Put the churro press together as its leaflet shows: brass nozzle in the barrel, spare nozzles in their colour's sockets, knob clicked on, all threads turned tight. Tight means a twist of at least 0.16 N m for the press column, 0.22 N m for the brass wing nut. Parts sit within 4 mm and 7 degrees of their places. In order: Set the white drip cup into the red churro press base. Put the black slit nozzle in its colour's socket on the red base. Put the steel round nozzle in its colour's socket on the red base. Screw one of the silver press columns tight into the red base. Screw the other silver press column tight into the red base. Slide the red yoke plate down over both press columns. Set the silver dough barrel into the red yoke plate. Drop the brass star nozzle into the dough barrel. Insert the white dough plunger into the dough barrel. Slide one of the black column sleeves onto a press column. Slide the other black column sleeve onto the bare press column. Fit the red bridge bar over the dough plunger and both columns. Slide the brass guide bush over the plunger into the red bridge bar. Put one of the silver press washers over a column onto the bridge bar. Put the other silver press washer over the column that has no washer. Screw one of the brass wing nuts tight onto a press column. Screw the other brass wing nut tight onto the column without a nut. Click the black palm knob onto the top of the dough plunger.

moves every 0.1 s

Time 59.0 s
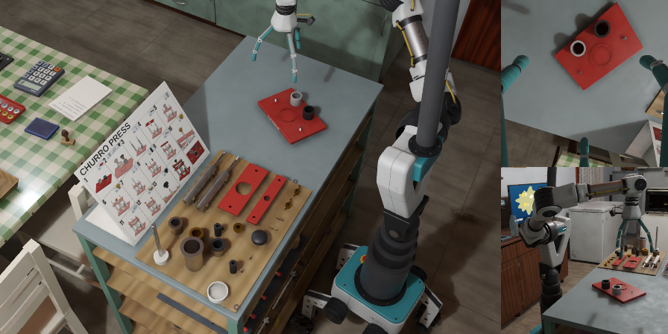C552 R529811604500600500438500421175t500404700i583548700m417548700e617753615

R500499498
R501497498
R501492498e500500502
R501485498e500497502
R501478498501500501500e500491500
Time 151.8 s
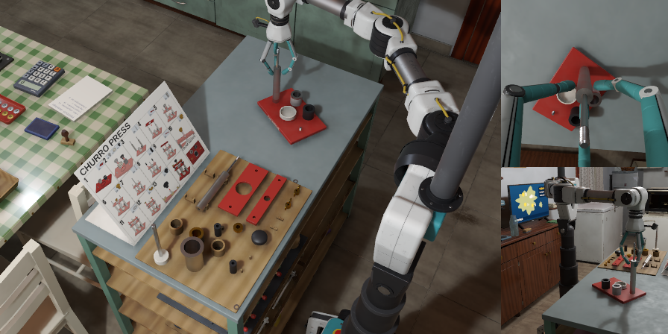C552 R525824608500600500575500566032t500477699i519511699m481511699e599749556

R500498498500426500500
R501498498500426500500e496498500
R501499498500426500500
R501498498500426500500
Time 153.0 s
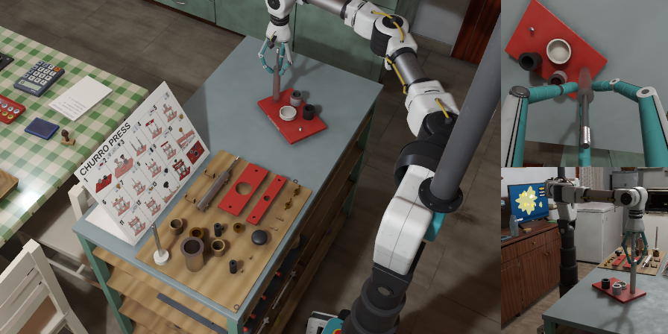C552 R525824608500600500438500579023t500483699i516510699m484509699e599749556

R500498498500542500500t500508497i487492495m514492495
R501498498500560500500i487494496
R501498498500568500500t500508497
R501498498500570500500i486495496
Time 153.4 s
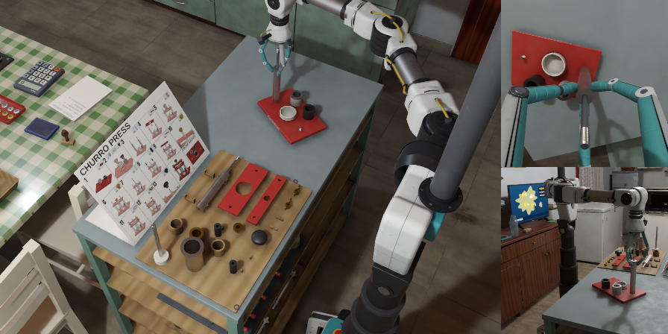C552 R525825608500600500488500599021t500484698i515508699m485508699e599749556

R501498498500571500500t500509497i486494495m513492495
R501498498500571500500i485494495
R501498498500571500500m514491495
R501498498500571500500i484494495
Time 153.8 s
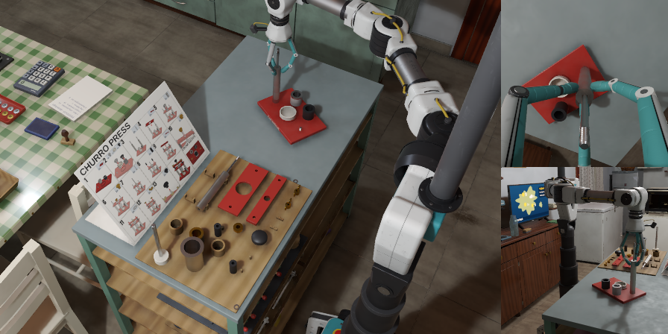C552 R525825608500600499562500578021t500484698i515508699m485508699e599749556

R501498498501571500500t500510497
R501498498501571500500
R501498498500571500500i483494494m515491494e496497500
R501498498500571500500m516490494
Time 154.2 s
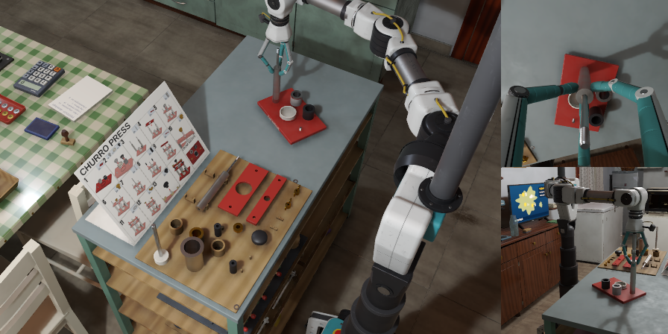C552 R525825608500600500599500511020t500483698i515508699m485508699e600749556

R501498498500571500500
R501498497500571500500t500511497i483493494
R501498498500571500500i482493494m517490494
R501498498500571500500t500512496m517490493
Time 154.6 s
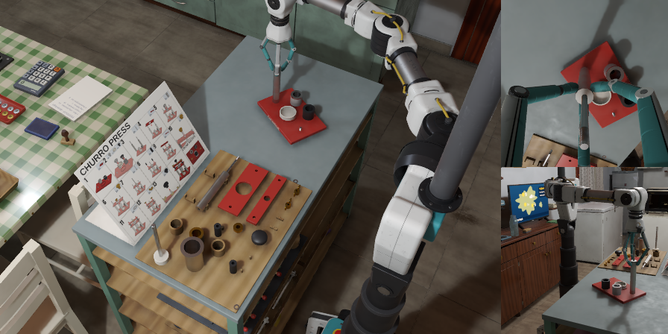C552 R525825608500600500577500437020t500483698i514508699m485507699e600748556

R501498498500571500500m518490493
R500498497500571500500
R501498497500571500500
R501498497500571500500
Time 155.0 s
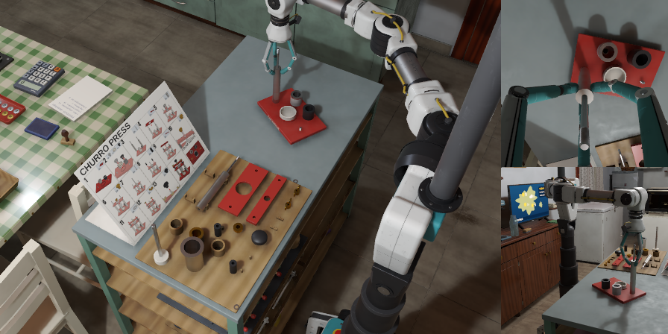C552 R525825608500600500509500400020t500484698i514508699m485507699e600749556

R501498498500571500500
R500498498500571500500
R501498498500571500500
R501498497500571500500i479496493m515487493
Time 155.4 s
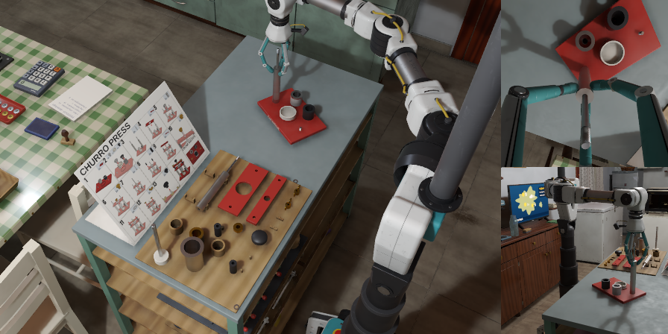C552 R525825608500600500436500423020t500484698i516506699m488511699e600749556

R501498497500567500500m513484493
R500498497500549500500i479502494m511480494
R500498498500528500500i480505495m509477493
Ri481508495m508474493
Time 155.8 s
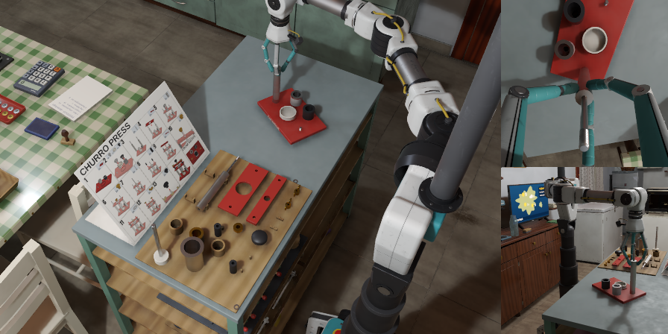C552 R526825608500600500404500473019t500484698i515501698m490515698e600749556

R500498499
hold
hold
R500498499500520500500t500516495i476508493m511470490
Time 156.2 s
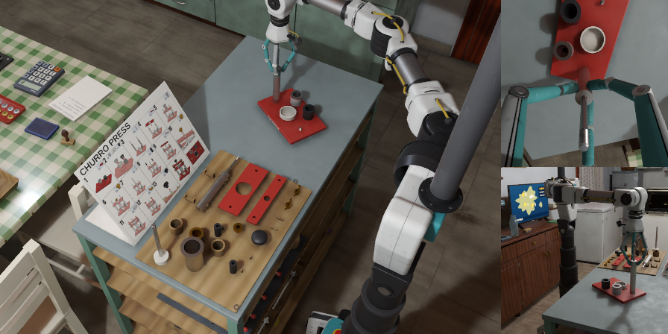C552 R526825608500600500403500476019t500484698i515502698m490514699e600749556

R500498499500536500500i474508493m512469490
R500498499500536500500t500517494
Ri474508492
R501498501501510500500
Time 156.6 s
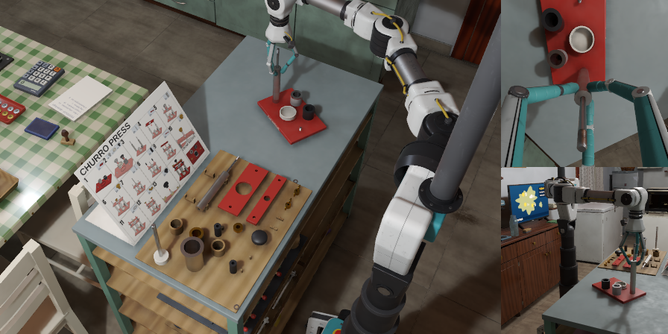C552 R525825607500600499400500508018t500484698i512503698m490515698e599749556

R501498501
hold
hold
hold
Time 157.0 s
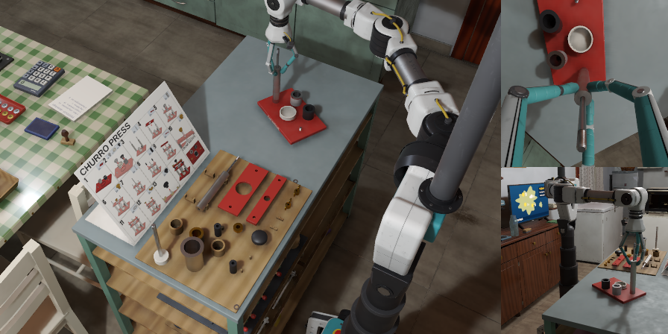C552 R525825607500600500401500510018t500484698i512503698m490515698e599749556

R501498501500515500500
R501498501500528500500
R502498501500528500500
R502498501
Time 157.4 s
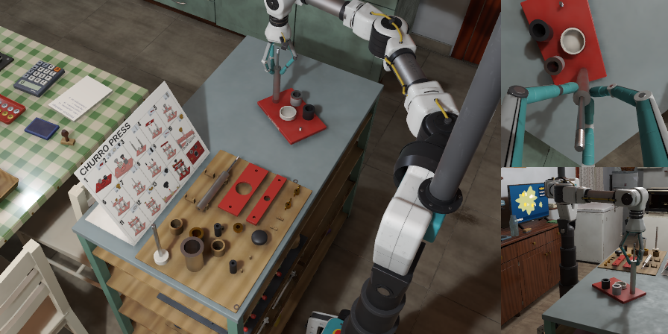C552 R525825607500600499405500532019t500482698i502514696m492514698e599749556

Rt500518494i484497494
Ri491480494m508470491
hold
Ri492485495m507471491
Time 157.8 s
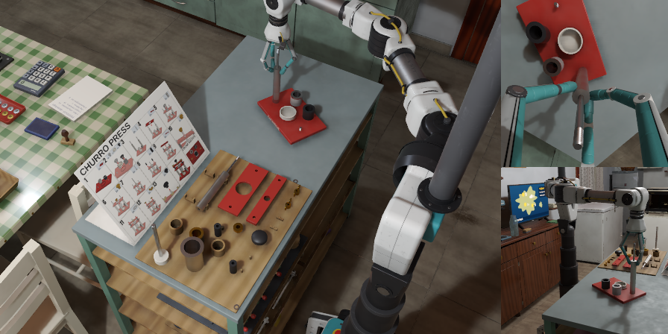C552 R524825608500600499407500536017t500480699i502512696m493512698e599749556

Rt500511497i496494498m506491496
Rt500501500i500501500m500501500
Rt500499500i500501500m499501500
Ri501500500m498500500
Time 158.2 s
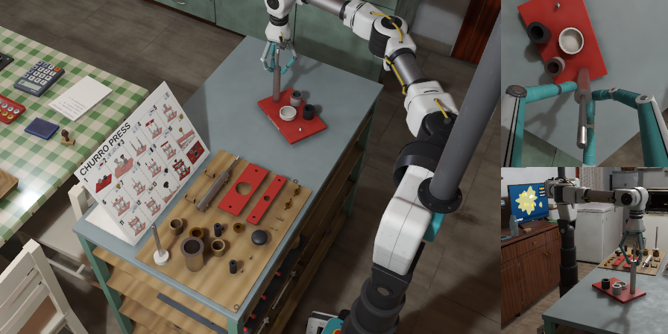C552 R525825608500600500407500536023t500480699i504516697m492515698e599749556

Rt500498500m498499500
Rt500497500i501499499m497499500
Rt500496500i511500501m489500500
Ri514500502m487499501
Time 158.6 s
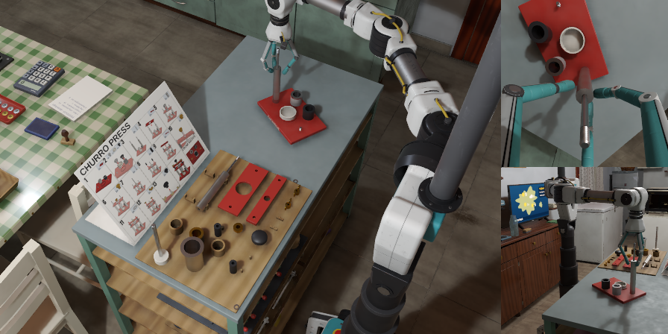C552 R526825608500600500407500536031t500476699i512516697m484515699e599749556

Rt500499501i515500503m491498501
Ri508497502m497498501
R500498497501491500500i502496500e497498500
R500498497501475500500i499497500
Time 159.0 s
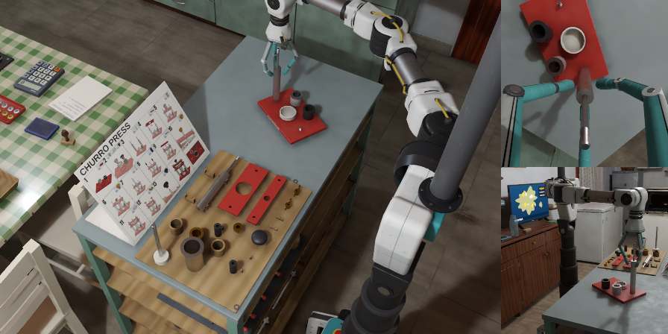C552 R525825608500600500405500532037t500475700i522513699m478513700e599749556

R500498498500460501500i499499500
R501498498500451500500
R501498498500448500500
R500498498500447500500
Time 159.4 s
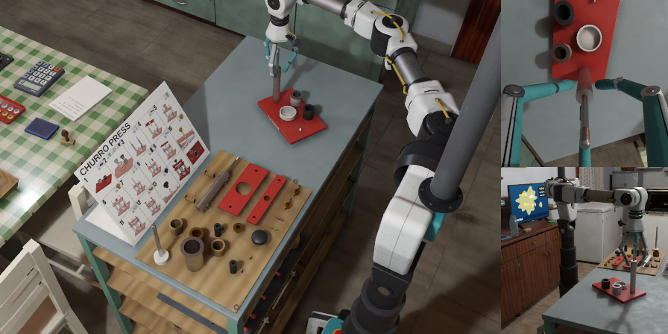C552 R525825608500600500402500480037t500475700i521513699m478513700e599749556

R500498498500456500500
R501498498500472500500
R501499498
hold
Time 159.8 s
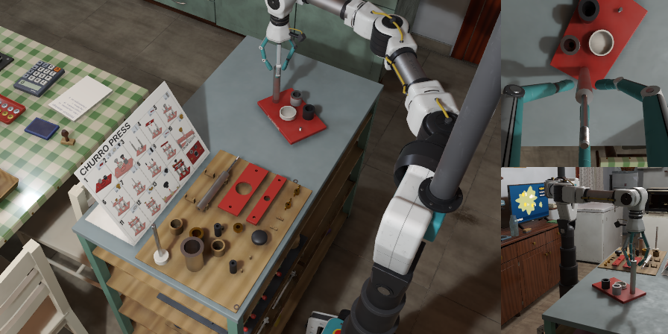C552 R525825608500600500413500450037t500475700i521513699m478513700e599749556

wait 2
R500498498
Rt500503500i498499500m503498500
Rt500506500i496497500m505497500
hold
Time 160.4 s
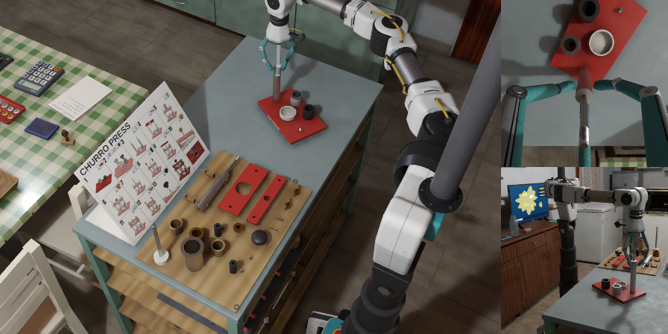C552 R525825608500600500413500450029t500480700i519511699m482511700e599749556

Rt500506500i496497500m505497500
Rt500506500i496498500m505497500
Rt500501500i496498500m505497500
Rt500503499i498499500m503498499
Rt500509497i492495497m509494496
Rt500515495i485491494m516490493
Rt500518494i481489492m520488492
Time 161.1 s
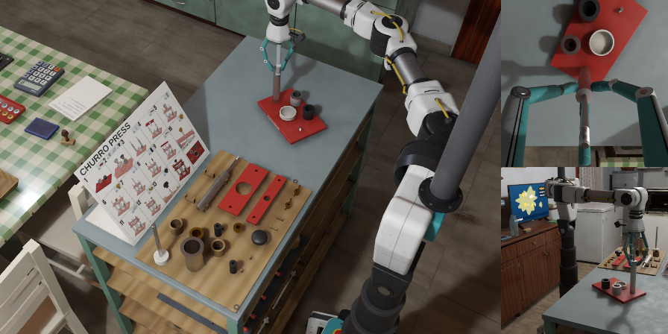C552 R525825608500600500413500450020t500484699i515508699m486508700e599749556

Rt500517494
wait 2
R500498498500519500500t500516495
R500498498500535500500
R500498498500535500500
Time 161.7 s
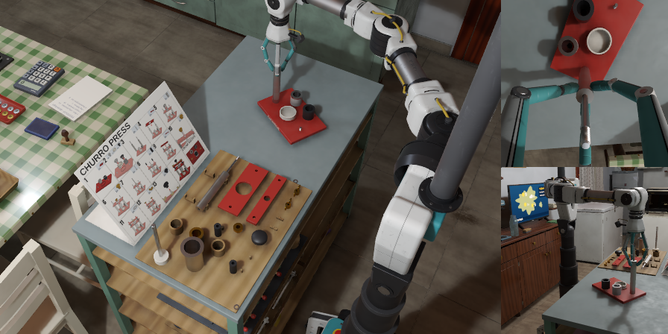C552 R525825608500600500407500464020t500484699i516506699m487510699e599749556

R501498497500522500500t500514495i481494493m515487493
Rt500516495i477496493m513484493
Ri476497492m512483493
Ri476497492m511482493
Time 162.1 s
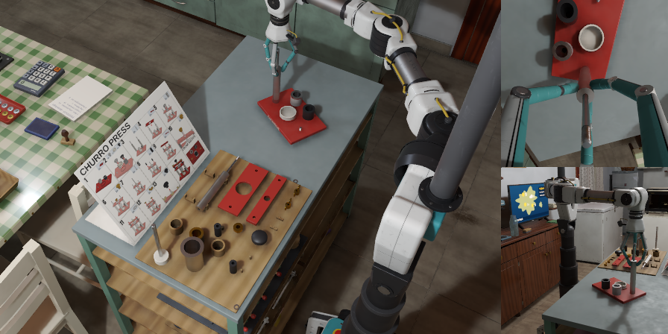C552 R525825608500600500402500482020t500484699i517506699m489512699e599749556

R500498497i476496492m512481493
R500498498500511500500
R500497498500529500500i477497493m513480492
R500497498500536500500
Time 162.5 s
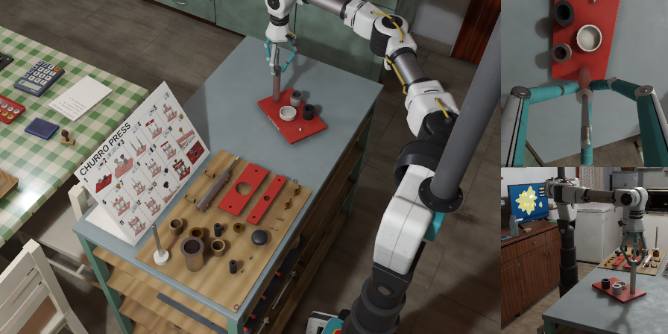C552 R525825608500600500400500492020t500484699i516505699m489512699e599749556

R500498498500528500500i476500493m511478492
Ri475502493m509475493
R500497498501506500500t501516495i475505493m509474492
hold
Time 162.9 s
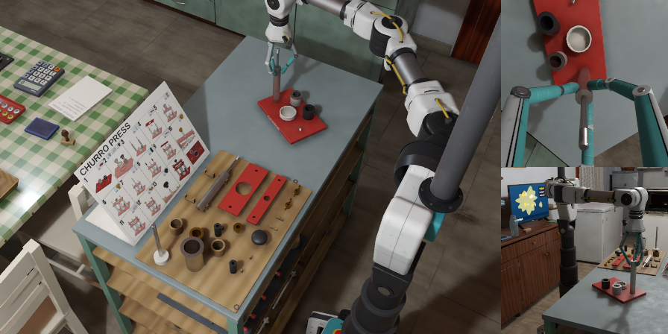C552 R525825608500600500401500516019t500484699i515502698m489513699e599749556

Rt501516495i478506494
hold
Rt501512496i487498495m512486494
Rt500504499i494501499m503493499
Rt500499500i500501500m499500500
Rt500499500i500501500m498500500
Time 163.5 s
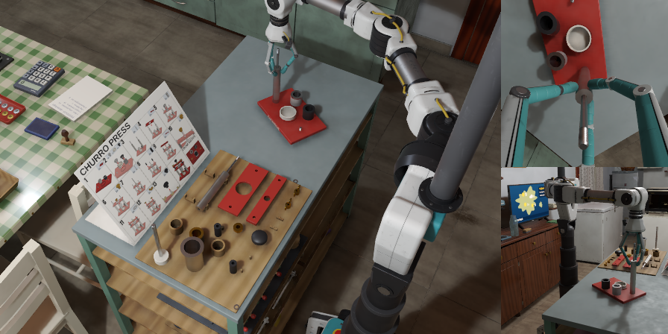C552 R525825608500600500401500517023t500482700i517503699m489515699e599749556

Rt500499500i501502500m497500500
Rt500498500m497500500
Rt500495500i503504500m495502500
Rt500494500i505508500m493500500
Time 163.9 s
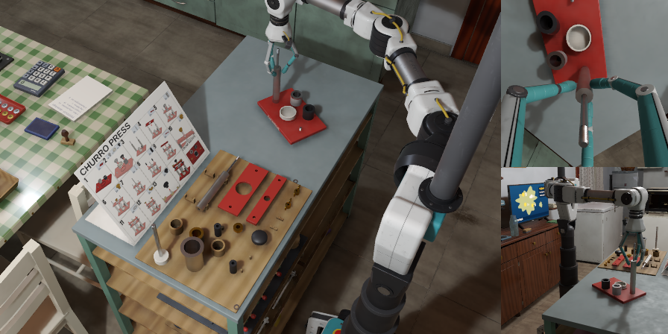C552 R525824608500600500402500517031t500477700i519506699m484516699e599749556

Ri504507500m494498500
Ri501504500
R501499498500497500500m498498500
R501499498500480500500
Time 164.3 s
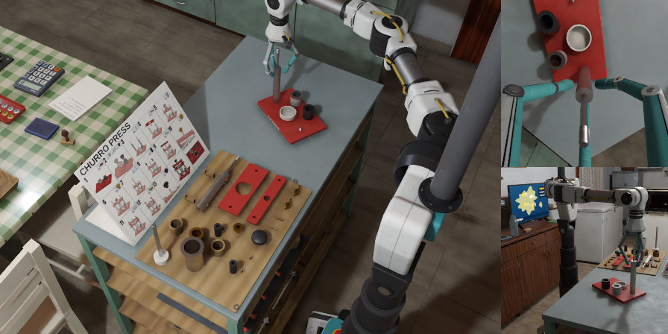C552 R525825608500600500401500516037t500475700i522512699m479513699e599749556

R501499498500461500500
R501498498500446500500
R501498498500443500500
R500498498500458500500
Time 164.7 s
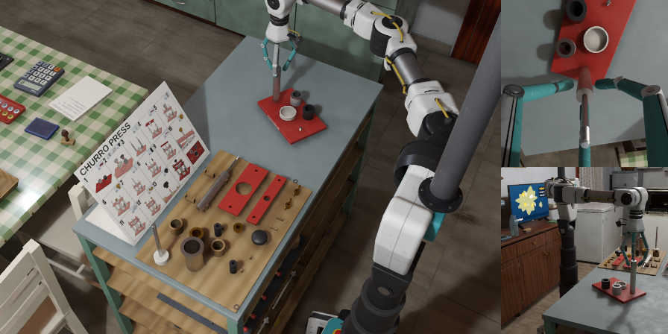C552 R525825608500600500408500461037t500475700i522512699m479512700e599749556

R500498498500476500500
hold
hold
hold
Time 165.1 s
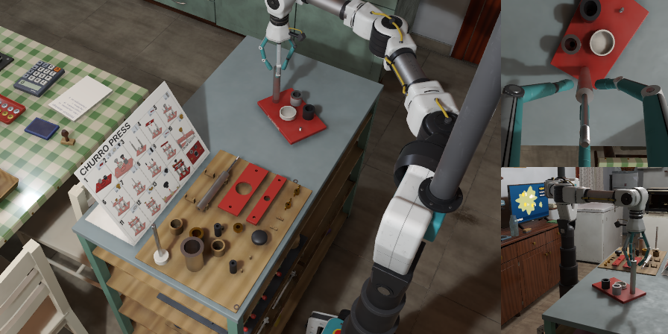C552 R525825608500600500414500449037t500475700i522512699m479512700e599749556

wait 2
R501499497t500504500i498500501m502499500
Rt500506500i496498501m504497500
Rt500506500i496498500m504497500
Rt500506500i495497500m504498500
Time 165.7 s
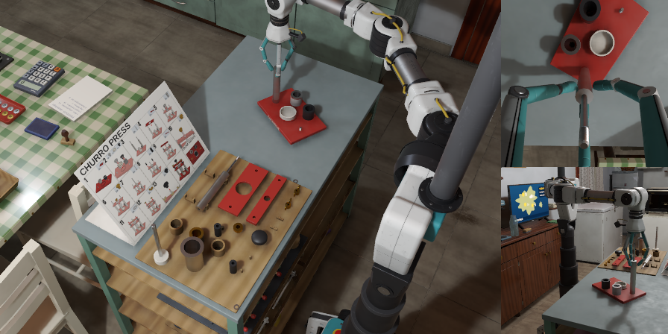C552 R525825608500600500414500449027t500481700i518510700m483510699e599749556

Rt500506500i495497500m504498500
Rt500501500i495497500m504498500
Rt500503499i498499499m502499499
Rt500509497i491495497m509495497
Rt500515495i484491494m516491494
Rt500518494i480489492m519489492
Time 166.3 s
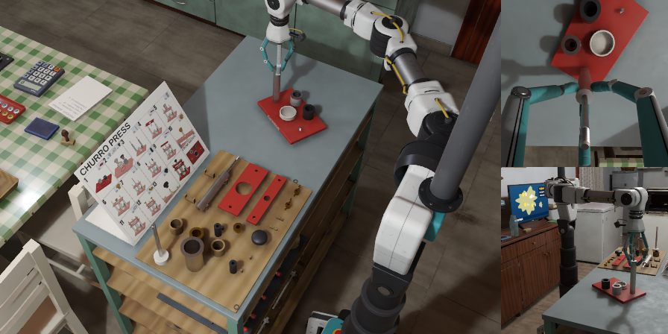C552 R525825608500600500414500449020t500484699i514508700m485508699e599749556

Rt500517494
Ri481489492
hold
Rt500516495
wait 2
R500497498500519500500t500519493i477486490m522487491
R500497498500535500500t500520493i476486489m523487490e496497499
R500498498500535500500m523486490
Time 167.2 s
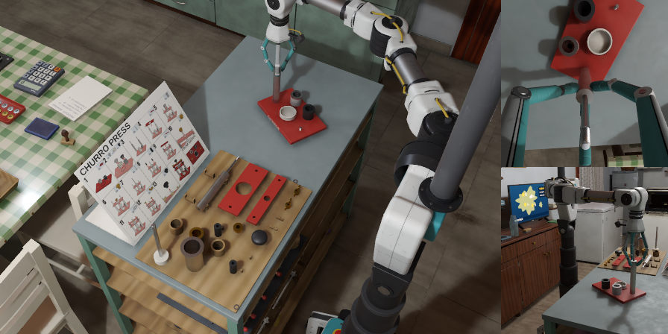C552 R525825608500600500407500463020t500484699i516506700m487510699e599749556

R500497497500522500500i474489489m521484490
Ri471492489m517482491
hold
Ri469495489m515480491
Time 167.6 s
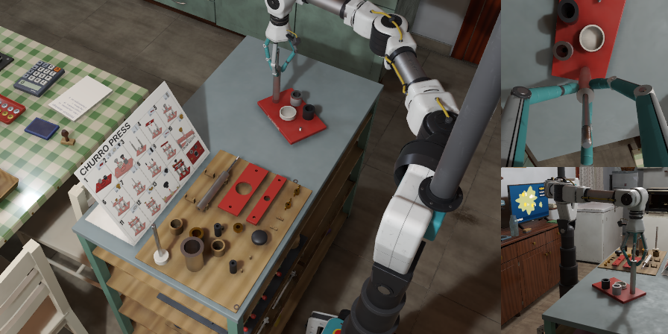C552 R525825609500600500402500481020t500484699i518504699m489511699e599748556

hold
R500497497500511501500t500519493i471496489m514479491
R500497497500529501500t500518494i472497490m513479492
R500497497500537500500t500517494i473498491m512478492
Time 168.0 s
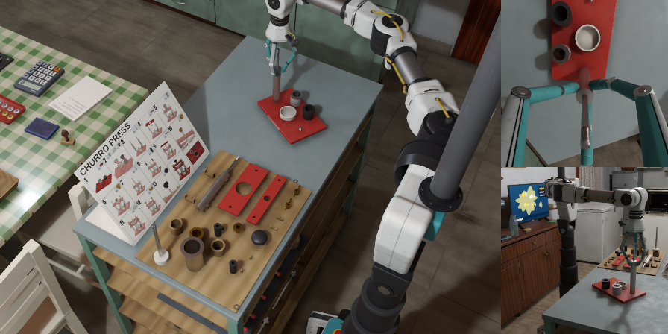C552 R525825608500600500400500497020t500484699i516504699m489512699e599748556

R500497497500529500500i473500491m511477492
Ri473502491m509475492
Rt501517494i475505492m510474492
Rt501517494i477505493
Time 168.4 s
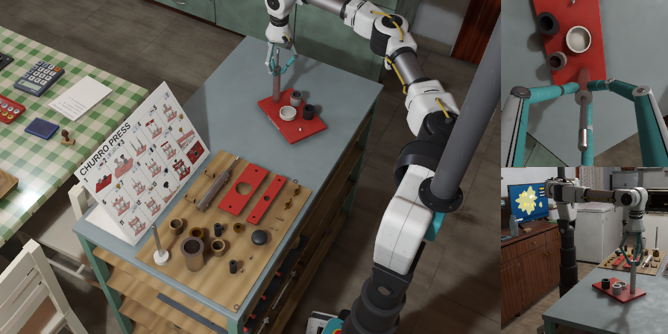C552 R525825608500600499401500516019t500484699i514503698m488513699e599748556

hold
R501497500501503500500t501519493i474505492m512472491
R501497500501518500500t501521493i472504491m513470490
R501497500501533500500t501521492m514470489
R501498500500532500500t501520493
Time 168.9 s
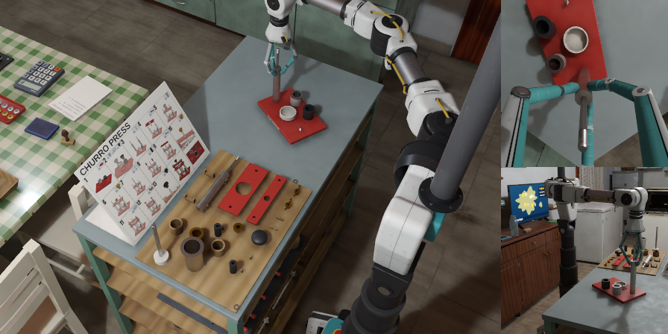C552 R525825608500600500404500530019t500484699i513502698m489514699e599748556

Rt501520493
Rt501520493i474507492m513468489
hold
hold
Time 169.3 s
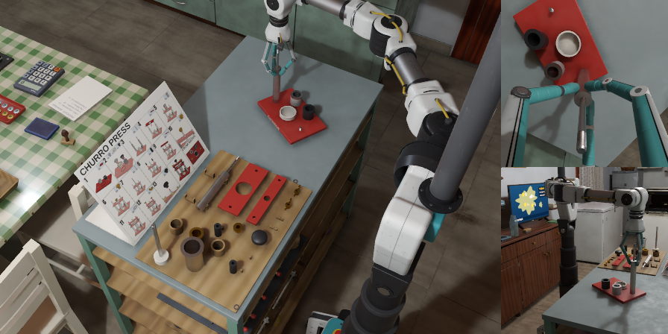C552 R525825607500600499411500545017t500485699i512500698m490515699e599749556

hold
Rt500510497i490500497m509487496
Rt500501500i499500500m500500501
Rt500499500i500501500m499500500
R502498501501501500500t500499500i500502500m497500500
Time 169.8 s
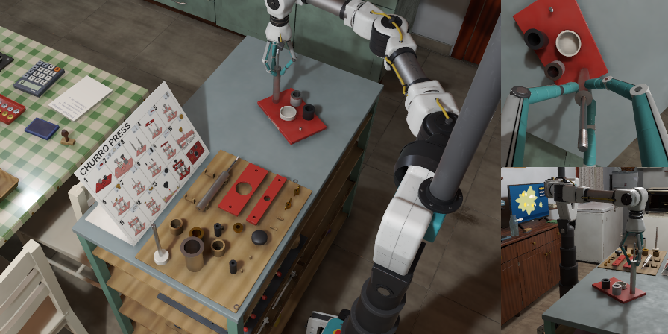C552 R525825608500600499411500546021t500483700i515499699m491517699e599749556

Rt500499500i500503500m496500500
Rt500498500m497501500
Rt500493500i506510500m492500500
R501498499t500493500i507512500m493497500
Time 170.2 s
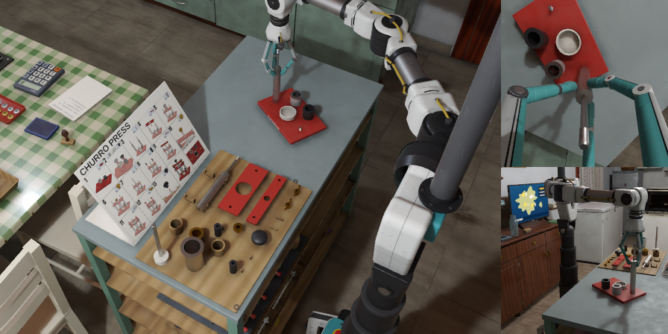C552 R525825608500600500411500547029t500479700i518503699m485517699e599748556

Rt500496500i506512500m494496500
Ri501505501
R501498497500490500500i499500501
R501498498500472500500m499499500
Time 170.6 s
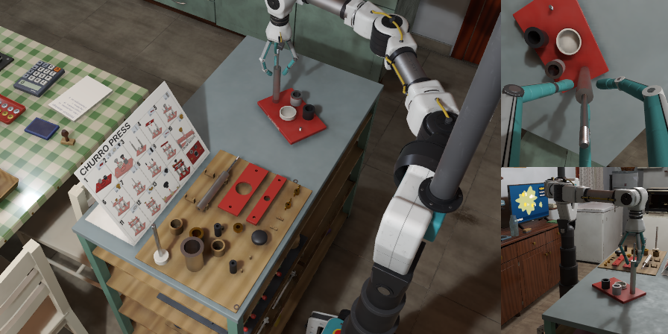C552 R525825608500600500411500545038t500475700i523513700m479513699e599748556

R501498498500455500500i499499500
R500498498500445500500
R500498497500442500500
R500499497500441500500
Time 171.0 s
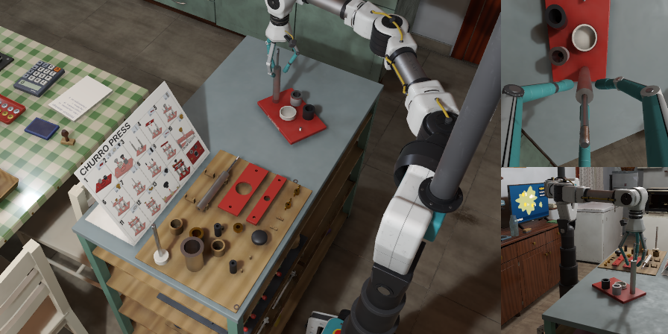C552 R525825608500600500400500493037t500475700i522512700m479513699e599749556

R501499498500450500500
R501499498500468500500
hold
hold
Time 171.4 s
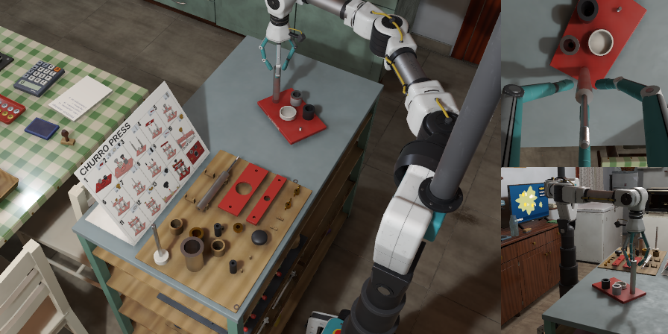C552 R525825608500600500413500451037t500475700i522512700m479513699e599749556

hold
R501498498
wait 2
R501498499t500503500i497498500m501499501
Rt500505500i495497500m503498501
Rt500505500i495497500m504498500
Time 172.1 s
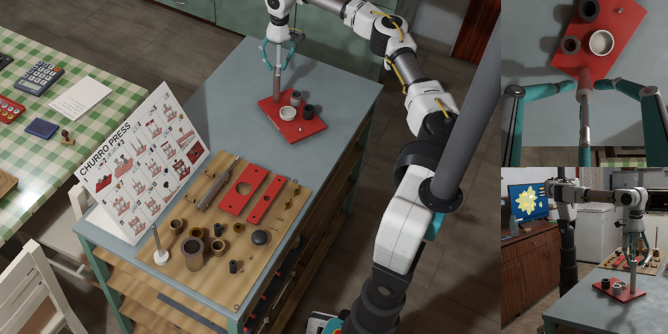C552 R525825608500600500413500450032t500478700i519511700m480512700e599749556

Rt500505500i495497500m505497500
Rt500505500i495497500m505497500
Rt500505500i499500500m505497500
Rt500501499i498499499m502499499
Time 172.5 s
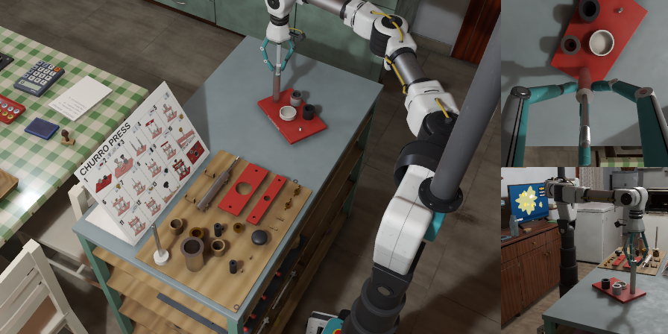C552 R525825608500600500413500450023t500483700i516509700m485509700e599749556

Rt500506498i490495497m508495497
Rt500511496i484491494m514492494
Ri484491494
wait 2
R500498498501519500500t500512496i482490493m516491494
R500498498501535500500t500513496i482489493m517491494
